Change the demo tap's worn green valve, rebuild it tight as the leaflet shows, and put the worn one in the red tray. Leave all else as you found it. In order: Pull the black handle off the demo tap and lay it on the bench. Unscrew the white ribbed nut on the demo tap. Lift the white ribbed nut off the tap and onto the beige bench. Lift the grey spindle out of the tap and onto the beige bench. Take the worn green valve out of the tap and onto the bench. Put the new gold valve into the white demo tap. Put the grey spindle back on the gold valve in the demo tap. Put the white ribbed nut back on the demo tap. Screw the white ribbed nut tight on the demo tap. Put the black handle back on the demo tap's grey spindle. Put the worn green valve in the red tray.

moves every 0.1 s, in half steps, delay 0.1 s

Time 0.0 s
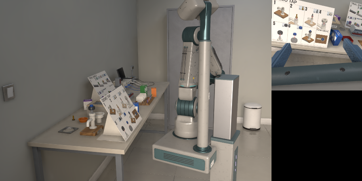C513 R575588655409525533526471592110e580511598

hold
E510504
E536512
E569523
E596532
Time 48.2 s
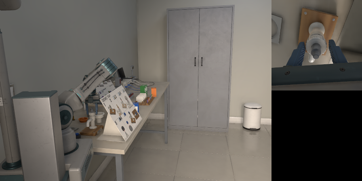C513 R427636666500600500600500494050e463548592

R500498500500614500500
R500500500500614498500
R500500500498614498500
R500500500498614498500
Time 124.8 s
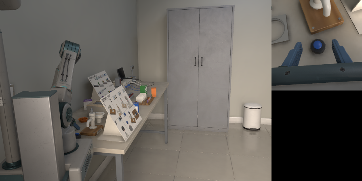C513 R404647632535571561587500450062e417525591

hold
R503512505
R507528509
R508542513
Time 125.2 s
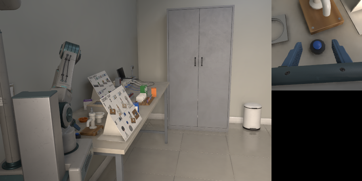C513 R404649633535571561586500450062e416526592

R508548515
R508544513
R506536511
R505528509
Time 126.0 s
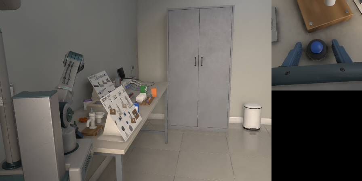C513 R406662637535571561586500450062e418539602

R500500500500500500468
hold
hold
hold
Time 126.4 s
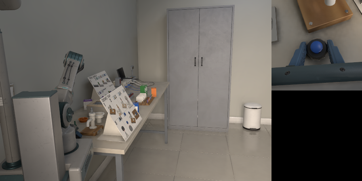C513 R406662637535571561586500450043e418539602

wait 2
R500480500
R500454500
R500426500
R502406502
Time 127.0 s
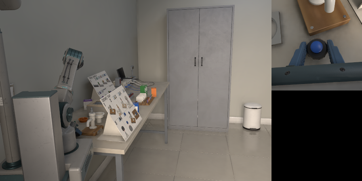C513 R406656637535571561586500450043e418535599

R508394511
R519394523500498502500
R533402539500492502500
R541412553500486500500
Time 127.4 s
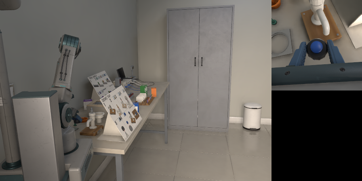C513 R409635640534571561587500451043e419517582

R548424560500486500500
R548436560502486500500
R539456550502490500500
R529478537500492500500
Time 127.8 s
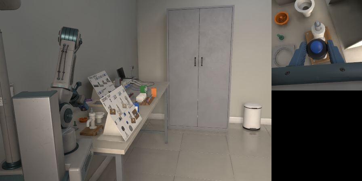C513 R419619652528571565592500460043e424507568

R515492520
hold
R500498500
hold
R502500502
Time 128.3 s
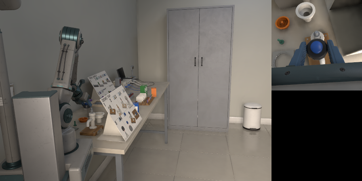C513 R422618656527571565593500462043e425507567

R508502517
R513502532
R517506545
R519506547
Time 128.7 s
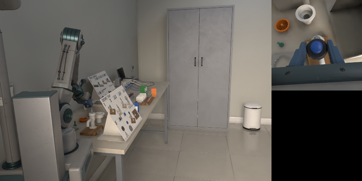C513 R424618660527571565592500462043e426508569

R516508539
R510510528
R504512515
R501514504
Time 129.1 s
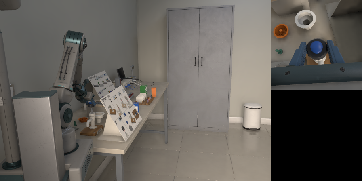C513 R427620668527571565592500462043e428512575

R500516500
R500518498
R502518500
R500516500e513512510
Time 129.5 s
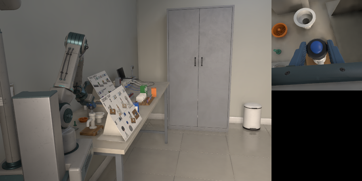C513 R427624668527571565592500462043e429514577

R500512500
R500510500
R498510500
hold
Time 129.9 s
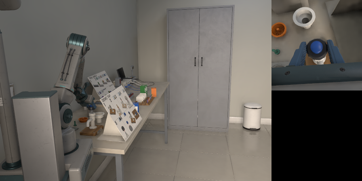C513 R427625668527571565592500462043e430515579

hold
R500504500
R500498500
R500496500
hold
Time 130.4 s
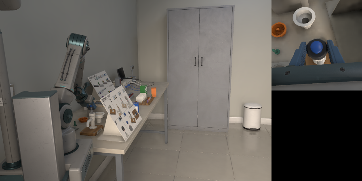C513 R427625668527571565592500462043e430515578

hold
R500500500500500500500
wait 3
R500500500500500500519
hold
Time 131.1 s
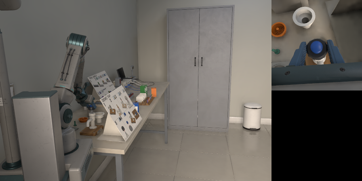C513 R427625668527571565592499462043e430515578

hold
hold
R500492498
R497474493500500502500
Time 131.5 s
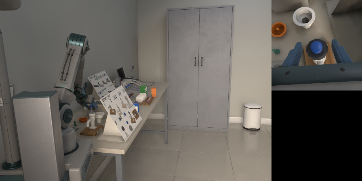C513 R427625668527571565592499462062e430515578

R491456495502498502496
R478444501502496500500
R461454516502492498496
R441486542504486499500
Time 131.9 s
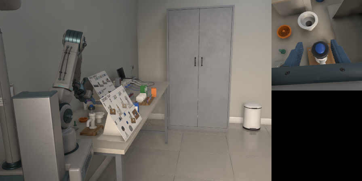C513 R424615668526571566593500464054e428511573

R428520560504482499497
R420538561504482499500
R414542550506482499491
R411544537508480499500
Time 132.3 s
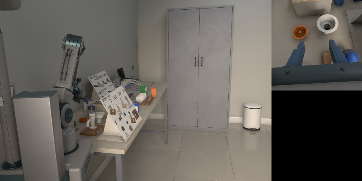C513 R409619680518568571597500475042e424516580

R416554532508480499496
R429568526506480499500
R444580520506480499492
R467584515508480499500
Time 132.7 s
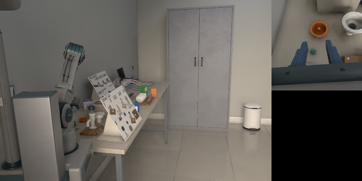C513 R392632686508565576599500489030e422527592

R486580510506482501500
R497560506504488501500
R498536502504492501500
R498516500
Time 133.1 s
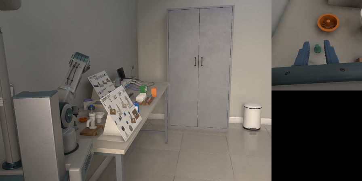C513 R389647688500562579600500500030e426541602

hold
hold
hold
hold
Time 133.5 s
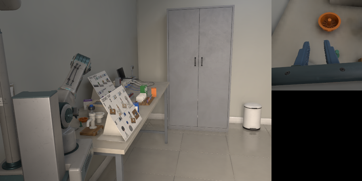C513 R389648688499561579600500501030e427543603

R522500491500510500500
R541500480500522500500
R550500477500526500500
R544500478498522500500
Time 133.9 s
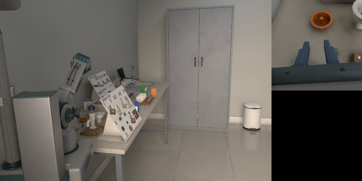C513 R394648685507561579600500491030e427542602

R526500488
R509500495500504500500
hold
R500500500
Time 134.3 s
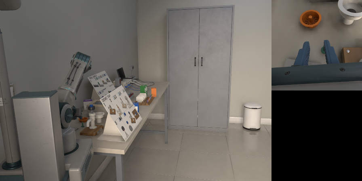C513 R399648683512562578599500484030e428541601

R502500498500502500500
R509500495500512500500
R513500492500522500500
R515500492500526498500
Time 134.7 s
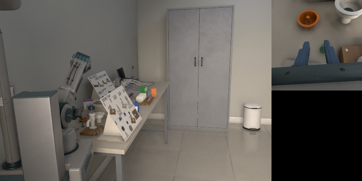C513 R400648683517562577598501478030e427541602

R515500492500524498500
R511500494500516500500
hold
hold
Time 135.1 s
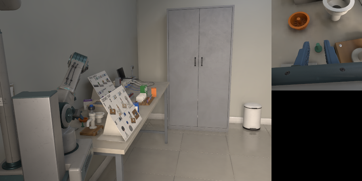C513 R403648681528561574594500465030e424541602

hold
R503514509
R506526515
R509532520
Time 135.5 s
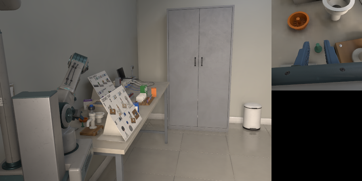C513 R403650682528561574594500465030e424542603

R509530518
R508528515
R504524513
R503514509
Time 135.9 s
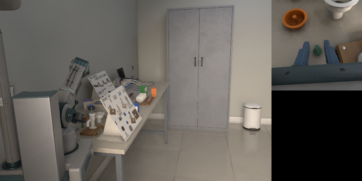C513 R405656686528561574594500465030e424548606

hold
hold
R500498500500498500470
hold
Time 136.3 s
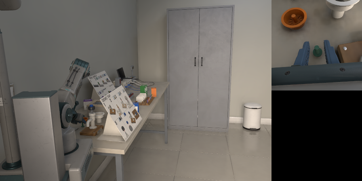C513 R405657687528561574594500465030e424550607

hold
hold
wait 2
R500484500
R499466496
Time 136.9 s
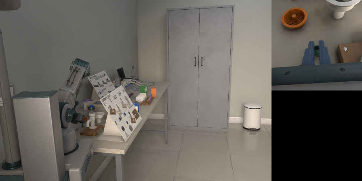C513 R405657687527562574594500465009e424550607

R502450476
R505448454
R507464428
R507484410
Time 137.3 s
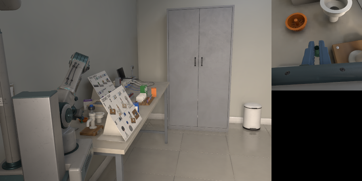C513 R405647680527561574594500466009e425541602

R509494402
R509494402
R511496401
R511496402
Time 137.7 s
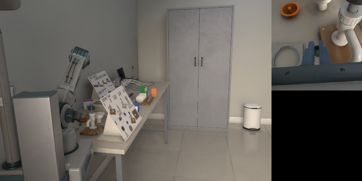C513 R407645659527561574594500466009e427533597

R508496408
R506496418
R505496438
R504498458
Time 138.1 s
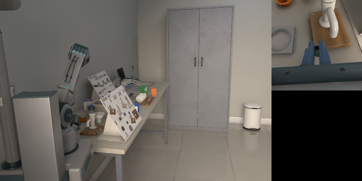C513 R408645641527562574594501466009e428529593

R503500478
hold
hold
hold
B498500497
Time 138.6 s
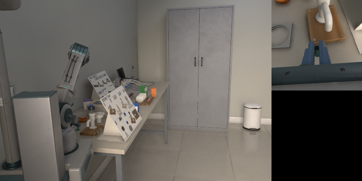C513 R408645637527562574594500466009e428528592

B491500488
B482500474
R503498496500502500500 B473501459
B464502446
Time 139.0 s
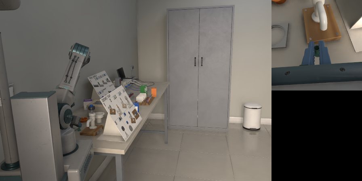C513 R412645634529562573593500463009e430528588

B457503437
R502498498 B452503431
B448504427
B446504424
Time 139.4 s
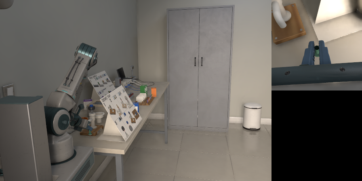C513 R434645615542562566584500446009e443528567

B446504423
B448504427
B452503432
B457503440
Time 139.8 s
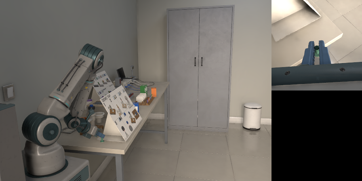C513 R456644585556562555570500429009e454528536

B464502449
B472502460
R499500503 B481501475
B491501488
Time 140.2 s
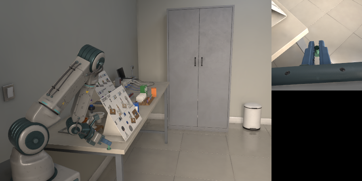C513 R467644561564562546558500418009e458528514

R497500504 B501501494
R499502503 B511500488
B521500474
B531499459
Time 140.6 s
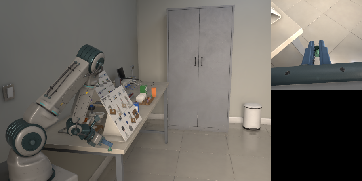C513 R469644559565562544556500417009e459528512

R504502500 B539498448
B547498439
B554497433
B560496426
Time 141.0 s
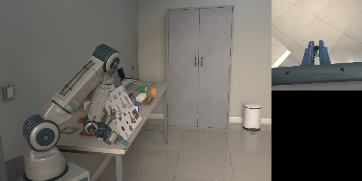C513 R492644561571562535544500410009e476528516

R503500500 B564495419
B566494417
B568494417
B568494419
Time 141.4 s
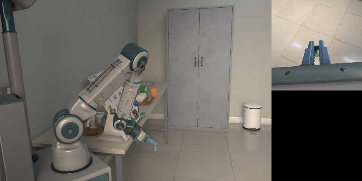C513 R533645557576562518523500403009e506528516

R501500498 B566494422
B562495426
B558495433
B552496441
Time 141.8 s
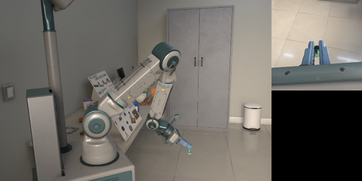C513 R573645543579562500500500400009e538528509

B545497449
R497498501 B536498461
B527498470
B517499481
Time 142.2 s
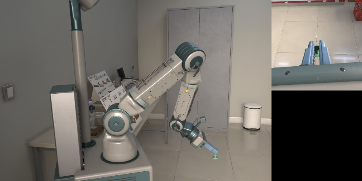C513 R598645529578562488484500401009e558528501

B508499492
R497498501 B504499500
B505499504
B511499508
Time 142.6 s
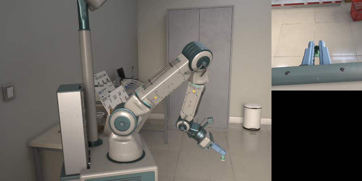C513 R604644526577562485481500402009e563528499

B517499513
B522499519
B527500525
R499500502 B531500531
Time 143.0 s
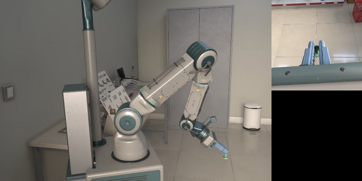C513 R609644530578562487483500401009e569528503

B536500536
R499500502500498500500 B541501540
B545502544
B549502547
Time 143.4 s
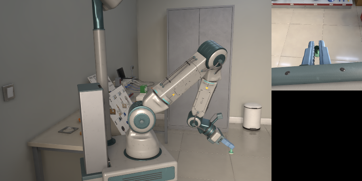C513 R621644543578562493491500400009e583528513

B553503548
B557503551
B560504553
B563504554
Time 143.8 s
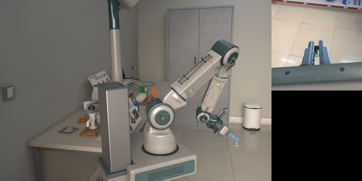C513 R635644566579562504504500400009e602528531

B566505556
B569505556
B571505557
B573505557
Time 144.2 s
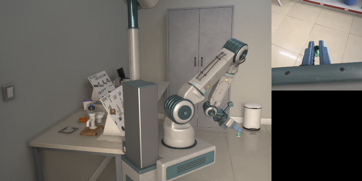C513 R649644597577562516520500402009e622528557

R499500501 B574505558
B576505558
B577505558
B577506559
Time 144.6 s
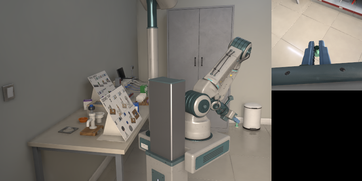C513 R659644634573562529537500407009e639528590

B577506559
B577505557
R500500500 B576505555
B576505557
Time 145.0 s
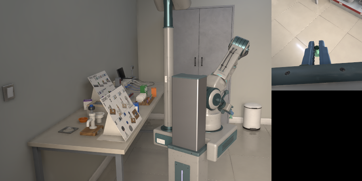C513 R663644674567562542553500415009e652528627

B575505557
B573505555
B571504554
B569504552
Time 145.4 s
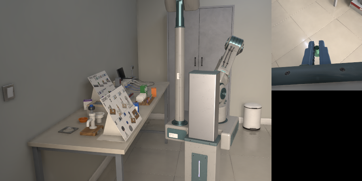C513 R661645712558562553567500426009e657528664

B567504549
B564504548
B561503545
B557503542
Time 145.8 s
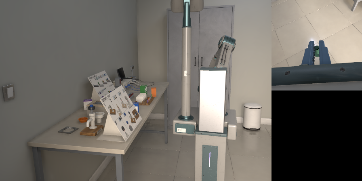C513 R652645746549562561578500437009e657528697

B554503539
B550502536
B546502531
R502500500 B542501528
